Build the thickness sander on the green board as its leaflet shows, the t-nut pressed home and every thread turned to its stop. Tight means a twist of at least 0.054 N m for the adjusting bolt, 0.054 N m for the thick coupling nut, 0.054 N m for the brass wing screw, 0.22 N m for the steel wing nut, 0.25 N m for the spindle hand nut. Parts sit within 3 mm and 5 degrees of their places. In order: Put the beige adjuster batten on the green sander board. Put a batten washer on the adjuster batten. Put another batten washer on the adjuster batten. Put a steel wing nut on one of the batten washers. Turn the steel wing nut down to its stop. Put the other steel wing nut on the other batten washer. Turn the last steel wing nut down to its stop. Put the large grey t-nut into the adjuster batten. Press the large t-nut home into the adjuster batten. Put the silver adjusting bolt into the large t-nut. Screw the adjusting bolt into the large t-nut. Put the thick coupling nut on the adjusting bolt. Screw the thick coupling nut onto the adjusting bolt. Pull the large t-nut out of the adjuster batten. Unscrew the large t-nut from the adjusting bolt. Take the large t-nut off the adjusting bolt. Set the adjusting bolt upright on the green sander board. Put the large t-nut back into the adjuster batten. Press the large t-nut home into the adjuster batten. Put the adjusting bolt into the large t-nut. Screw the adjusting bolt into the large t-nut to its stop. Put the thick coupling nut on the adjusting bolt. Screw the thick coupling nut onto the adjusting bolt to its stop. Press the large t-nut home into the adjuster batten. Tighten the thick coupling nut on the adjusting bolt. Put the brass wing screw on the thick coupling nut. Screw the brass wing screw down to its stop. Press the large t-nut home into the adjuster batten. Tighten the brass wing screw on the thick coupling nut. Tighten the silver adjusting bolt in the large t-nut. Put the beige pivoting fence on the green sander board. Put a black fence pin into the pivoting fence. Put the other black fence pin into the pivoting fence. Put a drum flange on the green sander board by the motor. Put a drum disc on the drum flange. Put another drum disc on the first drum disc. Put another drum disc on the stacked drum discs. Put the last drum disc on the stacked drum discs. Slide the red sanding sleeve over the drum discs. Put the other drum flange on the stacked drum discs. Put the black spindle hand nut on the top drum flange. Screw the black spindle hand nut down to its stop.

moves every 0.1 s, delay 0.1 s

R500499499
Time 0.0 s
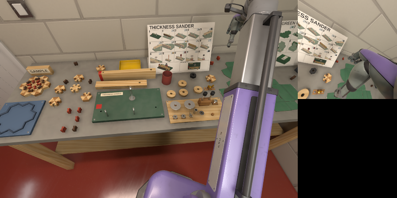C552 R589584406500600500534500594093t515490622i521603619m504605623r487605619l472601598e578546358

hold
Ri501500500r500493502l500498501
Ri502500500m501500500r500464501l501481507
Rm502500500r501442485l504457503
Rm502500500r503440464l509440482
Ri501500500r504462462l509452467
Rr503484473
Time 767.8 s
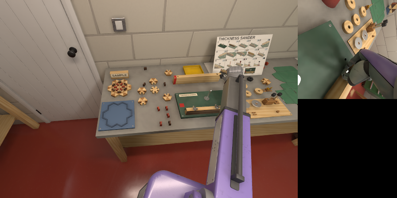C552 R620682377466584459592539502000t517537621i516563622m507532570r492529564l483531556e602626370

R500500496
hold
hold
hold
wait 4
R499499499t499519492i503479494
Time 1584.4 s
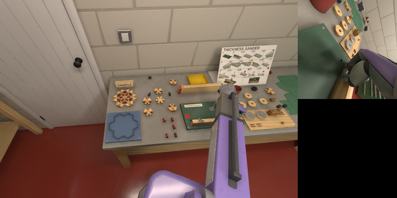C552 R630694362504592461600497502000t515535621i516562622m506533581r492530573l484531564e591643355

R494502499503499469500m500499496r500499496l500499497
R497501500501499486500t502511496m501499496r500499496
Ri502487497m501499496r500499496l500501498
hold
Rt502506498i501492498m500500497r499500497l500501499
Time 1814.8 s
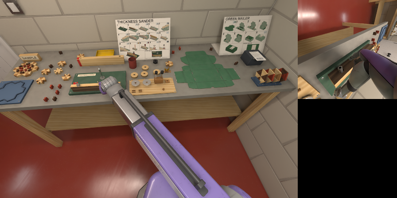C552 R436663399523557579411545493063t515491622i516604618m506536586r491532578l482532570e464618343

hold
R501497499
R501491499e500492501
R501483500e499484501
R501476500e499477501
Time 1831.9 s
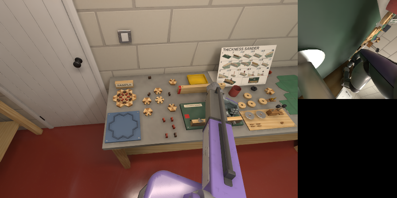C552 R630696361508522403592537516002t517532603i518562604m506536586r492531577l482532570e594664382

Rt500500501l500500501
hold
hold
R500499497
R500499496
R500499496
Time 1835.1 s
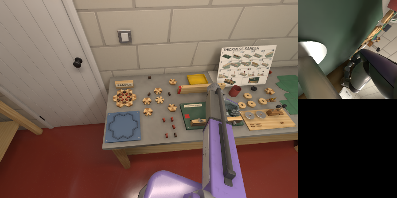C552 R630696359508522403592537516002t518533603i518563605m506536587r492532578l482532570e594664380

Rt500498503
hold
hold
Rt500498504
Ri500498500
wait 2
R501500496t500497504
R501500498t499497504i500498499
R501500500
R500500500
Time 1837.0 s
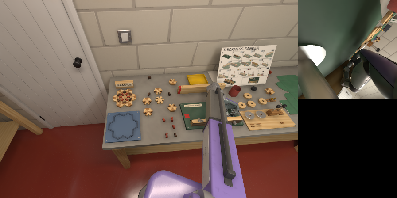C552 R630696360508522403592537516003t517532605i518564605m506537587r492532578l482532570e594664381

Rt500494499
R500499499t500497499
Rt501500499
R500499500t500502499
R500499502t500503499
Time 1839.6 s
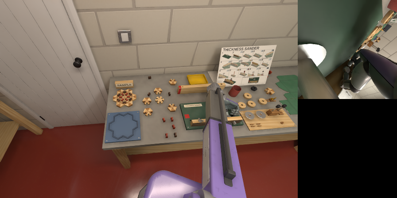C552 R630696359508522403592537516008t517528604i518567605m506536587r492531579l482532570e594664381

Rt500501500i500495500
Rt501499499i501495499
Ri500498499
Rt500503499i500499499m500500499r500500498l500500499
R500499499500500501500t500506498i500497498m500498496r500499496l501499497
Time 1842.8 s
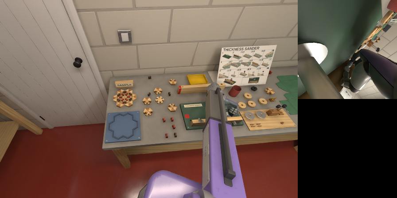C552 R630696359508521403592537516001t518531605i519562604m507533570r492528564l483531556e594664380

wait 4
Rt500505496
hold
Ri500497500
hold
hold
R502500497
R502500499
R502500500
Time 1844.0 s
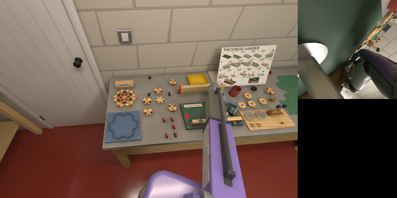C552 R630696359508521403592537516001t518531605i519562604m507533570r492528564l483531556e594664380

R502500500
Rt500503500i500495498m500500502r499501499l501500502
hold
Rm500500502
Rt500504498l500500501
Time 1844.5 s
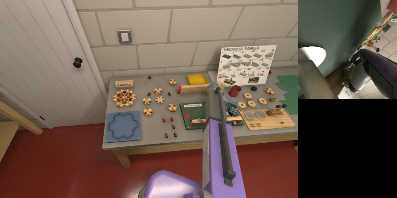C552 R630696360508521403592537516000t518534604i519560604m507532571r492529565l483531557e594664381

Ri501495497m500500499
Rr500500498
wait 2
R500500499
R500500500
R500499501
R500499501
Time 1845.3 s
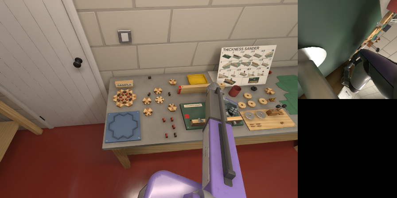C552 R630696360508521403592537516000t518534604i519560604m507532571r492529564l483531557e594664381

Rt499503498i501496498l501500500
Rt499501498i501497498m500500502r500501499l501500502
Rm500500504r500501502l501500504
Rm500501505r500501503l501500505
Ri500498499m500501505r499500503l501500505
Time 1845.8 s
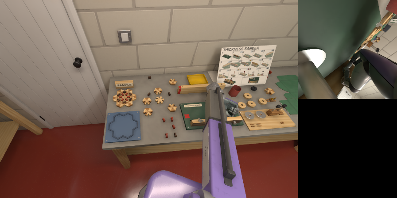C552 R630696361508521403592537516000t518534604i519560604m507532572r492529565l483531558e594664382

hold
hold
R500499498
R500499497
R500499496
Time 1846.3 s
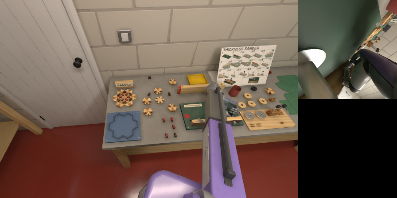C552 R630696361508521403592537516000t518534603i519560604m507533577r492529570l483531562e594664382

R501499495
R501499495
R501499494
R501499493
hold
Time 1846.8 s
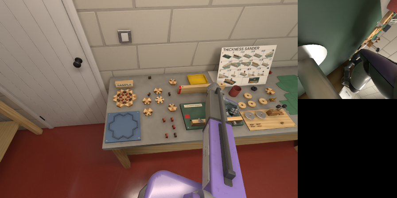C552 R630696359508521403592537516000t518534603i519560604m507533577r492529570l483531562e594664380

hold
Ri500497500
Rm500500499r500500498l501500500
R501500494
hold
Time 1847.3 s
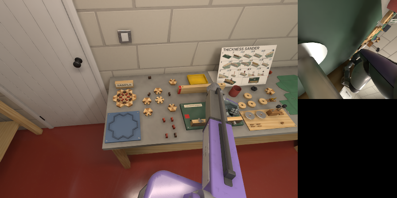C552 R630696359508521403592537516000t518534603i519560603m507533577r492529570l483531562e594664380

Rm500500499r500500498
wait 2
R501499493
R501499491
R501500490
R501500489
hold
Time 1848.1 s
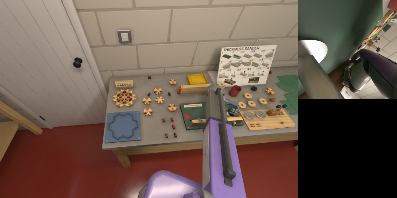C552 R630696358508522403592536516000t518534603i519560603m507533576r492529569l483530561e594663379

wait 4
R501500490
R501500489
R501500488
R502500487
hold
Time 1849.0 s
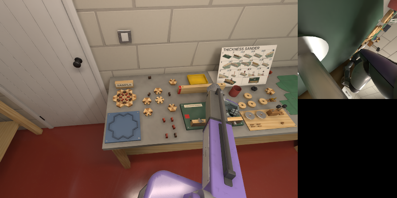C552 R630696358509522403592536516000t518535602i519561602m507533576r492529569l483530561e594663378

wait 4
R501500490t500502500i500495500m500500499r500500497l501501500
R501500493m500499498l501501499
R501500496r500500497
R501500498r499500497
R501500499i501495499m500500499
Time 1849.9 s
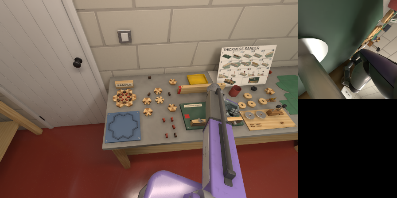C552 R630696359508521403592537516000t517535603i519561603m507533574r492530567l483531560e594663379

R501500499
R501500499
R500500499
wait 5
R500499500
R500499501
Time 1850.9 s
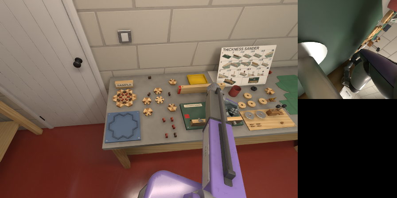C552 R630696359508521403592536516000t517535604i519560604m507533573r492530567l483531559e594664380

R500500502i500496499
Rt500501499i500497499m500500501r500500499l501500502
R500499501m500500503r500500501l501500503
Rm500501504
Rr500500501l500500503
hold
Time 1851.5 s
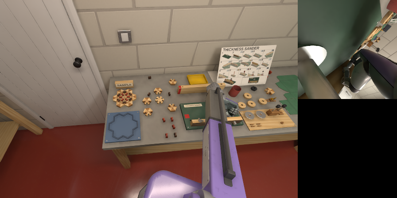C552 R630696360508521403592537516000t518535604i519560605m507533576r492530569l483531561e594664381

Rt500502498i501496498m500500501
Rt500502499r499500500l501500502
Rt500503499i500498499
Rt500503499i500498499
R501500499i500498499m500500499r500500498l501500500
Ri500499500m499500500r500500499l501500501
R502500500t500497500i499505502m499501503r500501502l501501502
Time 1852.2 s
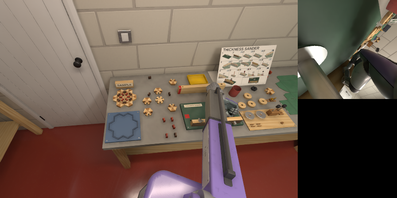C552 R630696360508521403592537516000t518537604i520555602m507533577r492530570l482531563e594664381

Rt500493499i498512503r500501503l500500503
R501500500t500492499i498513502m500501503r500501503l500502508
R500499500t500493500m500501503r500501503
Rm500501503r499501503
Rm500501503r499500502l500501502
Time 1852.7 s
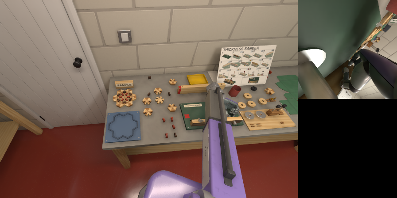C552 R630696361508521403592537516008t517528604i518568605m506535582r492531576l482532569e594664382

Rm500501503r500500502
Rm500501503
hold
Rm500501502
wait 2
R500500498
R500500496
R500499495
R500499496
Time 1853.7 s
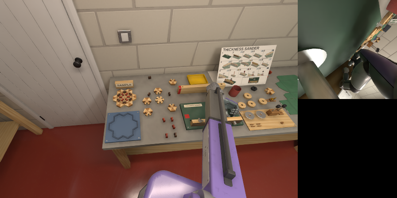C552 R630696360508521403592537516011t518527604i517569605m506536586r492532578l482532571e594664381

hold
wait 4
Rt500503500i500497500
Rt500505500i501496500
Ri501496500
Ri501495500
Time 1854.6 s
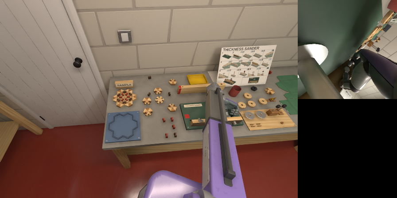C552 R630696360508521403592537516007t518529604i518567605m506536587r492532578l481532571e594664381

Ri500495499
Rt500501500i500495499
Rt500502500i500495499
Rt500503500i501495499
Rt500504500i500501500
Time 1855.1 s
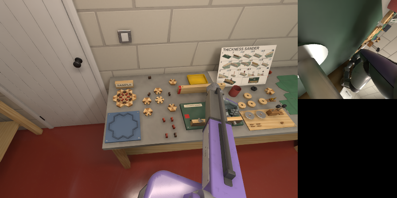C552 R630696360508521403592537516001t518533604i519560604m506536587r492532578l482532571e594664381

Rt500504500i500501500
R500499498t500501499i500497498r500500499
Rt501503498i501493497m500498497r500499496l501499497
Rt501504497i502491496m500498496l502499496
Rt501505497m500498496r500499496
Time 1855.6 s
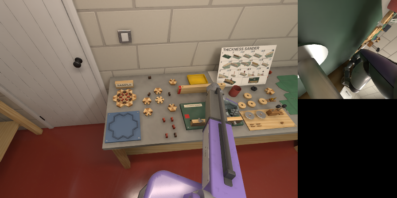C552 R630696360508521403592537516000t517534604i519560604m506536586r492531577l482532570e594664381

Rm500498496r500499496l502500496
Ri501493496m500498496r500499496l502499496
Rm500499496r500499496l501499496
Rm500499496r500499496l501499496
Rm500499496r500499496l501500496
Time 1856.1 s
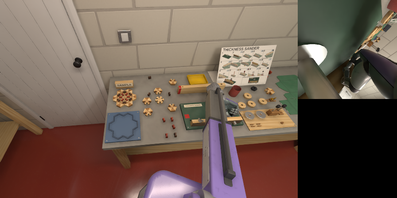C552 R630696360508521403592537516000t518535604i519560605m507533579r492530571l483530562e594664381

Rm500499496r500499496
Rm500499496r500499496l500500498
Rm500499496r500500496l500500498
hold
Rm500500497r500500497l500501499
hold
R500499499
hold
R500499500
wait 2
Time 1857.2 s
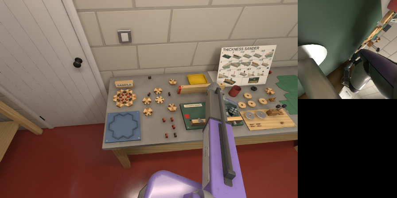C552 R630696360508521403592537516000t518535604i519560605m507532570r492528564l483531557e594664381

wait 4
Rt500503498i500496498
R500499499t500500499i500500499r500500501
Rt500499500i500501500r500500501
Rr500500499
Rt500498501i500501501r500500499
Rt500496501i499504501m500501506r500500503l500499504
R500500500t500493500i499507501m500502510r499501506l500500504
R500500501i499507500m500503512l500501507
Rm500503509r499502508l500501505
Rm500503506l500500506
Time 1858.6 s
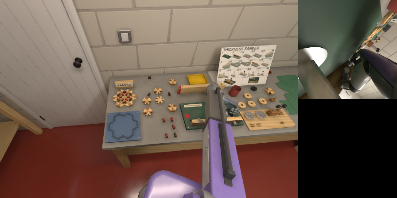C552 R630696360508521403592537516009t518527604i518568605m507534581r492529571l483531562e594664381

Rr500502506l500500505
Rm500501502r500501503l500501506
Rt499500500
R500499501
R501499506
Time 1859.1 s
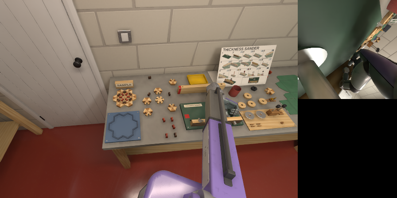C552 R630696360508521403592537516011t517526604i518569605m507536586r492531578l482532570e594664381

R501496510
R500490511
R499479508
R500466504
R500453500
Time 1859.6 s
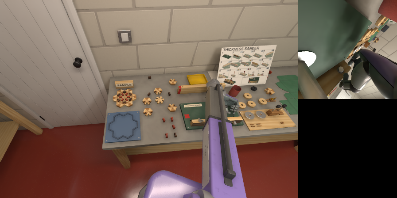C552 R630690365508521403592537516011t517526604i518569605m507536586r492531578l482532570e594661385

R500445499
R500444499
R501449499
R501464499
R500482499
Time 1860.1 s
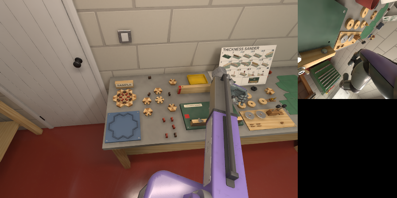C552 R630665365508522403592537516011t517526604i518569605m507536586r492531578l482532570e594639385

hold
hold
hold
Rt500499501i499501502
Rt501495505i498509509
Rt502483514i497521514
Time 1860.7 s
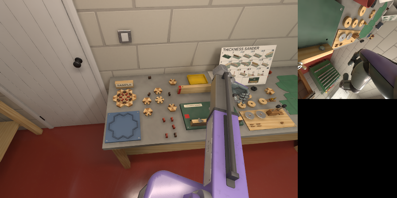C552 R630663365508521403592537516011t517526605i518569606m507536586r492531578l482532570e594635385

Rt500473516i498527511
Rt497470511i500522504
Rt499481504i501512500
Rt500490500i501507499
hold
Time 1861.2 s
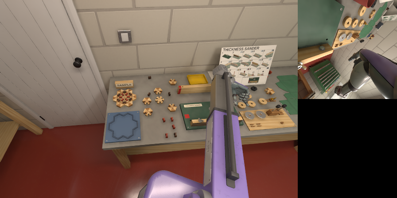C552 R630663365508521403592537516059t516494622i515600619m507536586r492531578l482532570e594635385

Rt498498500
B500499500
B500495500
B501489500
B502482500
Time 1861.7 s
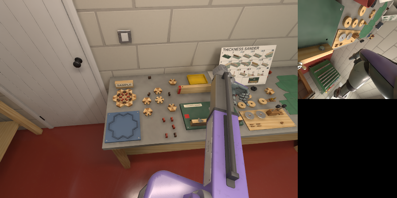C552 R630663365508521403592536516065t515490622i516603619m507536586r492531578l482532570e594635385

B502476500
B502471500
B503465500
B504460500
B504454500
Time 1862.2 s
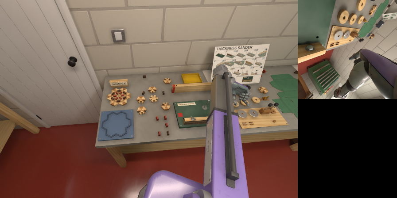C552 R630663365508521403592536516065t515490622i516603619m507536586r492531578l482532570e594635385

B504449500
B504444500
B505441500
B506436501
B506434501
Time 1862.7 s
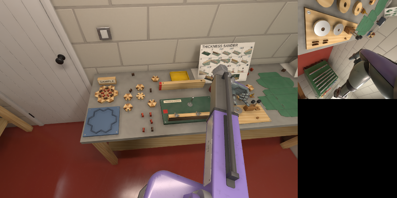C552 R630663365508521403592536516065t515490622i516603619m507536586r492531578l482532570e594635385

B506430500
B505428500
B506424500
B506423500
B507422500
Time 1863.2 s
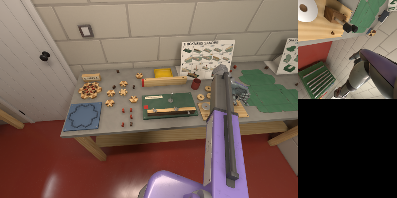C552 R630663365508521403592537516065t515490622i516603619m507536586r492531578l482532570e594635385

B506422500
B506423500
B506423500
B507423501
B507424501
